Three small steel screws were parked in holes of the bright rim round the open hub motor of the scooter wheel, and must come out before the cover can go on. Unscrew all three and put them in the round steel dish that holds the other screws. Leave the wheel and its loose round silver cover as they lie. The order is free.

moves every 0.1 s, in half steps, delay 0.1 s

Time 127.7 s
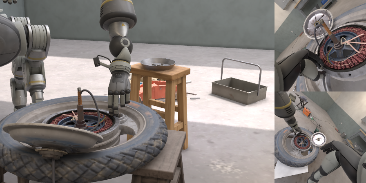C518 R403517528500600500549500413081t513490603i518589604m503590605r489590602l476588586e322510558 L484596495500600499512501599013t513474604i520448605m505447606r492466555l482467550e472488558

L502500499500542500500
hold
hold
Lt500499500i500501500m500502499
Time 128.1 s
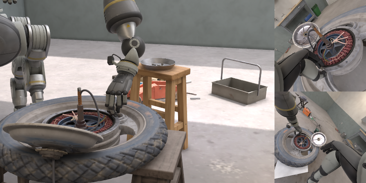C518 R403517528500600500549500413081t513490603i518589604m503590605r489590602l476588586e322510558 L484596495500600499543500590013t513474604i520448605m505447606r492466555l482467550e466490550

Lt500496500i500504500m500506499
Lm500505500
Lt500496500i500504500m500504500
Lt500496500i500504500m500505500
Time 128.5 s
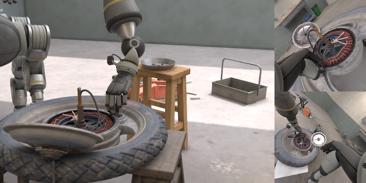C518 R403517528500600500549500413081t513490603i518589604m503590605r489590602l476588586e322510558 L484596495500600500543500590006t513470604i520452605m505452605r492466555l482467550e466490550

Lt500496500i500504500m500505500
Lt500496500i500505500m500500499
L500500500t500498499i500501499m500502498
Lt500493497i499503498m499504497r500500498l500500498
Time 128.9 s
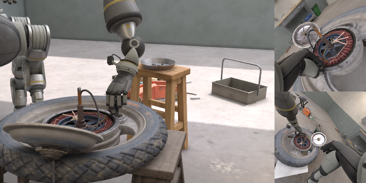C518 R403517528500600500549500413081t513490603i518589604m503590605r489590602l476588586e322510558 L484596495500600500543500590001t513468605i520455606m506454605r492466555l482467550e466490550

Lt500495498i499502499m499504499
L500498500500496500500t500495498m500504499r500500497
L499498498500468500500i499503499l501500498
L499498498500438500500r500500498
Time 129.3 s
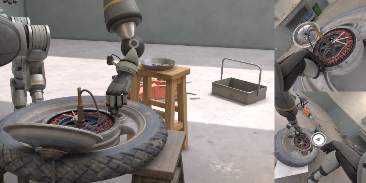C518 R403517528500600500549500413081t513490603i518589604m503590605r489590602l476588586e322510558 L484596495500600500538500592000t513467604i520454606m505455605r492466553l482467548e467490550

L498498501500424500500t501494499r500500498l500500498
L496498500500416500500
L496498497500412500500t501492498m499504498r500499498l500500498
L499498498500408500500t501492497i499503499l500499498
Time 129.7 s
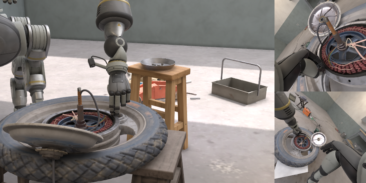C518 R403517528500600500549500413081t513490603i518589604m503590605r489590602l476588586e322510558 L484596495500600500479500598000t513467604i520455605m506455605r492466551l482467546e472489563

L499498498500406500500r500499498
L499498498499406498500t501492497i499504499m500505498l500499499e446544508
L501496497499406498500r499499498l500499499
L501498497499406498500
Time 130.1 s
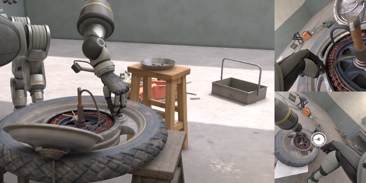C518 R403517528500600500549500413081t513490603i518589604m503590605r489590602l476588586e322510558 L483596495499600500421499561000t514466604i519456605m505456605r492465549l482466544e462500570

L502498499499406498500
L500498500501406497500e450512429
L500498500502424499500t500493498i500502499m500503498
L500498500502462499500t499495498
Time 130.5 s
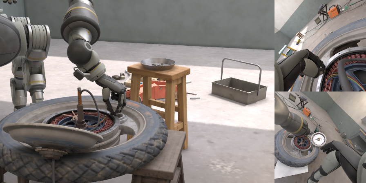C518 R403517528500600500549500413081t513490603i518589604m503590605r489590602l476588586e322510558 L484596494500600499400500495000t514466604i519456605m505457605r491464548l482465543e449505558

L498496501r500500501
Ll500500501
L500498500
Lt499496499i499502500m500502499r500500501
Lt499500500i500498500m500499500r500501502l501501502
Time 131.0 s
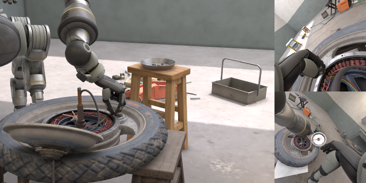C518 R403517528500600500549500413081t513490603i518589604m503590605r489590602l476588586e322510558 L484596494500600500401500485000t514466604i520456605m505456605r491464549l481465544e447505554

Lt499505500i500494500m500494500r500500503l501502504
Lt499507500i500493500m500493500r500501505l500501503
Lt499506500i500494500m500493499
Lr500501503l500500501
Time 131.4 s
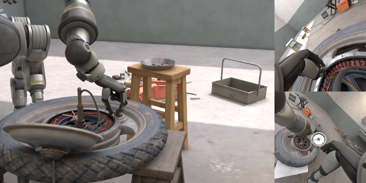C518 R403517528500600500549500413081t513490603i518589604m503590605r489590602l476588586e322510558 L484596494500600500401500485009t513472604i520450605m506450605r491465553l482467548e447505554

Lt500501500i500499500m500499500l501500501
Lr500500501l501500501
Ll500500501
Ll500500501
L500500500500518500500
L500500500500554500500
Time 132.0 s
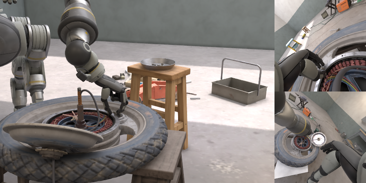C518 R403517528500600500549500413081t513490603i518589604m503590605r489590602l476588586e322510558 L484596494500600500401500485013t513474604i520448605m506448605r491466555l482467549e447505554

L502500504500584500500
L501500502500594500500e557480565
L501500502498594501500
L501500502498594501500
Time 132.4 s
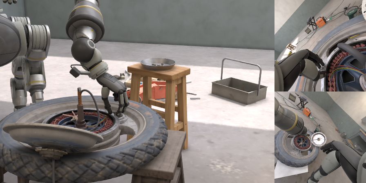C518 R403517528500600500549500413081t513490603i518589604m503590605r489590602l476588586e322510558 L484596494500600500408500539013t513474604i520448605m506448605r491466555l482467549e456503566

L501500502501594502500
L502498499501592502500e558452486
L502498499498588501500
L504498500498582501500
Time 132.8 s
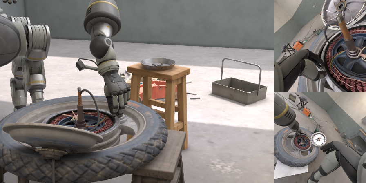C518 R403517528500600500549500413081t513490603i518589604m503590605r489590602l476588586e322510558 L483596495500600501456499590013t513474604i520448605m506448605r491466555l482467549e467495569

L507498501498576501500
L509496500500574500500
L504498500500572500500
L503498496501562502500
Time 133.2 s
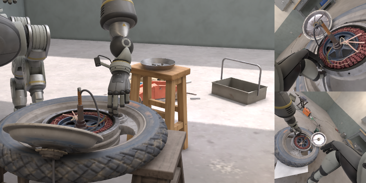C518 R403517528500600500549500413081t513490603i518589604m503590605r489590602l476588586e322510558 L484596495500600499514500599013t513474604i520448605m506448605r491466555l482467549e472487557

L499498498503536501500
L499498498500512500500
hold
L500500500t500499500i500502500m500502500
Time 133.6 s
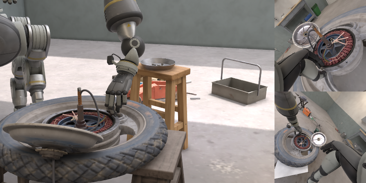C518 R403517528500600500549500413081t513490603i518589604m503590605r489590602l476588586e322510558 L484596495500600500543500590013t513474604i520448605m506448605r491466555l482467549e467489549

L500500500t500496500i500505500m500505500
Li500505500m500505500
Lt500496500i500506500m500505500
Lt500496500i500506500m500505500
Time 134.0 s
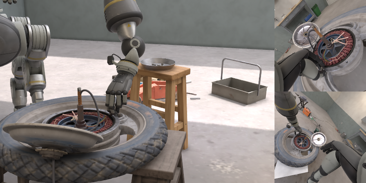C518 R403517528500600500549500413081t513490603i518589604m503590605r489590602l476588586e322510558 L484596495500600500543500590007t513471604i520452605m506452605r491466555l482467549e467489549

Lt500496500i500505500m500506500
L500500500500492500500t500499500i499502499m500502499
L500500500500464500500t500496498i499503498m499503498
L500500500500438500500t501491497i498504498m499504497r500500497l501500498
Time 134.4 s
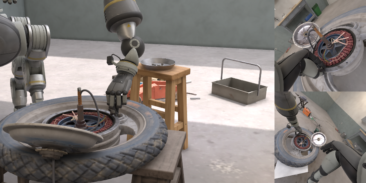C518 R403517528500600500549500413081t513490603i518589604m503590605r489590602l476588586e322510558 L484596495500600500541500591000t513469605i520456606m506455606r491466555l482467549e468489550

L498498501500426500500t501493497i499503499m499503498
L497498499500422500500t500495498
L499498498500418500500r500500498l500500498e477540568
L499498498500416500500i500503499r500500498
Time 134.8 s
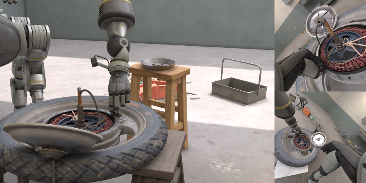C518 R403517528500600500549500413081t513490603i518589604m503590605r489590602l476588586e322510558 L484596495500600500489500599000t513467604i519457605m505456605r491466553l482467548e472489563

L502498499499414498500t501495499m500503499r500500498l500500498
L501500502500410500500i499502499r500500498l500499498e443546512
L498502501500408500500t501496499r500500498
L497502499501406497500i499503499m500502499r500499498l500499498
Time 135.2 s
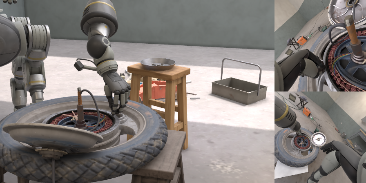C518 R403517528500600500549500413081t513490603i518589604m503590605r489590602l476588586e322510558 L484595495499600500430499571000t513464603i520458605m505458604r492466550l482466545e462500571

L497504499502406499500r500499498e443526446
L498502496502406499500
L496502497501414497500r500499499
L493502499501450497500t501496499r500499499
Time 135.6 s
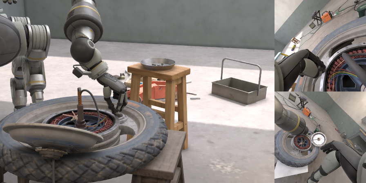C518 R403517528500600500549500413081t513490603i518589604m503590605r489590602l476588586e322510558 L484595494499600500400499507000t512464603i520458605m505459604r492465548l482465543e450505560

L496500497502484499500
hold
L499500498i499504499
hold
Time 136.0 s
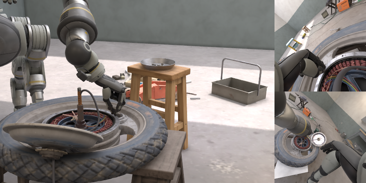C518 R403517528500600500549500413081t513490603i518589604m503590605r489590602l476588586e322510558 L483596494500600500401500484000t512463603i520458605m505459603r492464547l482465543e446505554

L500498500t501496498
L500494500t501498499
L500494500m500501500r500500501
L502494499i499503499l501500501
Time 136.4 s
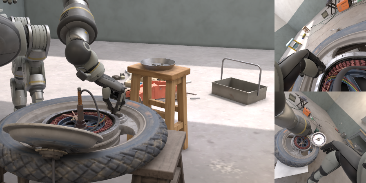C518 R403517528500600500549500413081t513490603i518589604m503590605r489590602l476588586e322510558 L483595494500600500401500485000t512464603i520458605m505459603r492464547l482465543e446505554

L500494500t501499500i499502499m501500501r500500502
L500492500r500501502l500501502
L500492500
L500490500
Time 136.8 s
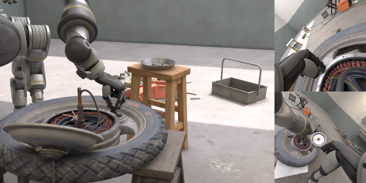C518 R403517528500600500549500413081t513490603i518589604m503590605r489590602l476588586e322510558 L484593494500600500401500485000t513465603i520458605m505459605r492465549l482466544e446505555

L500490500r500500501
L500490500l501500501
L500490500
L500490500
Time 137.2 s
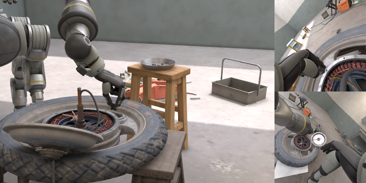C518 R403517528500600500549500413081t513490603i518589604m503590605r489590602l476588586e322510558 L484591494500600500401500485000t513465604i520458605m506459605r492465550l482466546e447506557

L500494500
hold
L500500500
hold
L501498502
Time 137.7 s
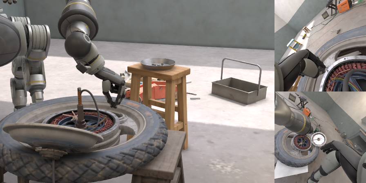C518 R403517528500600500549500413081t513490603i518589604m503590605r489590602l476588586e322510558 L484590494500600500401500485000t513465604i520458605m506459605r492465551l482466546e448506558

L503490510500504500500e516498521
L506478520500508500500e526496541
L512466532500510500500
L517456541498514501500
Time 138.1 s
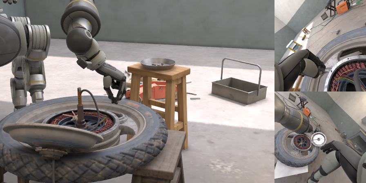C518 R403517528500600500549500413081t513490603i518589604m503590605r489590602l476588586e322510558 L485586497500600500401500489000t513465604i520458605m506459605r492465551l482466546e451505563

L521446557500518500500
L526440568500520500500
L530448579500522500500t500497499
L534460591500524500500t500496499i499503499m499501499r500500499l500500499e555440602
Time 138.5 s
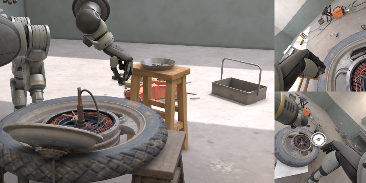C518 R403517528500600500549500413081t513490603i518589604m503590605r489590602l476588586e322510558 L490574510500600500400500503000t513465604i520458605m506459605r492465551l482466546e460501582

L535474597500524500500t501495499i499504499m499502499e553430597
L536486599500524500500r500499498
L538496600501524502500t501496499l500499499
L538500600499524503500t500497499
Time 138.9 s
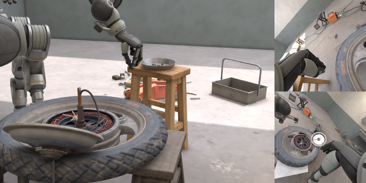C518 R403517528500600500549500413081t513490603i518589604m503590605r489590602l476588586e322510558 L497569532500600500402500521000t513464604i520458605m505459604r492465549l482466545e471487604

L538500600498524501500t501496499
L537500600500524500500t501497499i500502499r500501501l500500501
L538500602500524500500e522426534
L539500601500524500500e518432527
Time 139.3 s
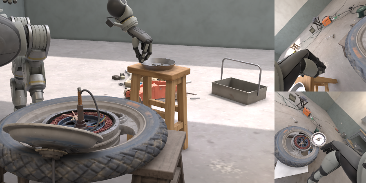C518 R403517528500600500549500413081t513490603i518589604m503590605r489590602l476588586e322510558 L506569554500600500408500539000t512465604i520459605m505460604r492465549l482466545e476470617

L539500601500522500500r500500501e508448525
L537502600500522500500e497462529
L536502594500524500500e485480532
L532502587500522500500t501495499e463504546
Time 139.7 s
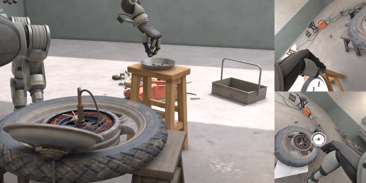C518 R403517528500600500549500413081t513490603i518589604m503590605r489590602l476588586e322510558 L514570577500600500417500555000t512465604i520460605m505460604r492465551l482466546e478458623

L530506579499520498500t501494498i499501499e432538560
L528510576499518498500r500500499
L524518567502514499500m500502499l500500499
L517524550502510499500t501493498i499502499
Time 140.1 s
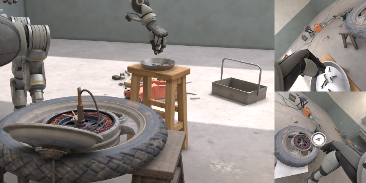C518 R403517528500600500549500413081t513490603i518589604m503590605r489590602l476588586e322510558 L520571594500600500425500567000t512465604i519460605m505460604r492465550l482466546e464465634

L510522524500508500500i499503499m500503499r500499498
L504516512500506500500t501492497l500500499
L502508504t501494498i500502499m500502499
Lt501495498i500504499
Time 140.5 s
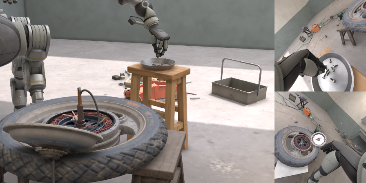C518 R403517528500600500549500413081t513490603i518589604m503590605r489590602l476588586e322510558 L522576600499600500429500571000t512464604i519459605m505460605r492464548l482466544e453478634

L502500499t501496499
Lt501497499i499501500m500501500r500501501l501500501
Lr500501502
Ll501501502
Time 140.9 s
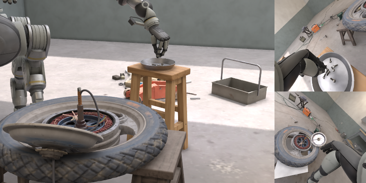C518 R403517528500600500549500413081t513490603i518589604m503590605r489590602l476588586e322510558 L522576600500600500429500571000t513465604i520459605m505459605r492465549l482466544e453479634

Lm500501499
L496504500r500500501
L491510500
L489516501
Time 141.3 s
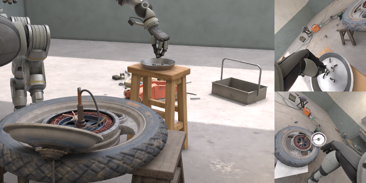C518 R403517528500600500549500413081t513490603i518589604m503590605r489590602l476588586e322510558 L521576600500600500429500571000t512465604i520459605m505459605r492465550l482467546e453479634

L489522501
L491520500
L497514499
L500508500t500498500i500500499m500499500r499500501
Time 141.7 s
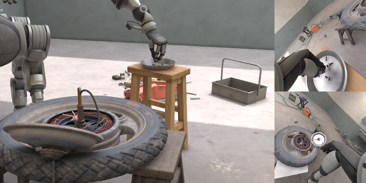C518 R403517528500600500549500413081t513490603i518589604m503590605r489590602l476588586e322510558 L520580600500600500429500571000t512465604i520459605m505459605r492465551l482467546e451482632

L500504500t500503500i500495500m500494500r499500502l500500501
Lt500507500i501491501m500490500l500500503
L500502500t500508500i501489501m500490500r500500502
Li501491500r500500502
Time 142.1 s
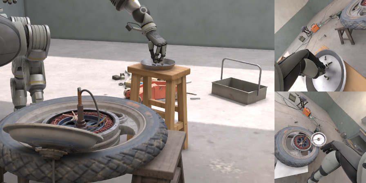C518 R403517528500600500549500413081t513490603i518589604m503590605r489590602l476588586e322510558 L520581600500600500429500571003t512469604i519456606m505452605r491465553l482467548e451484631

L500500500i500494499l500500501
Li500497499r500500501
hold
Lt500502501i500497501m500501500l500500501
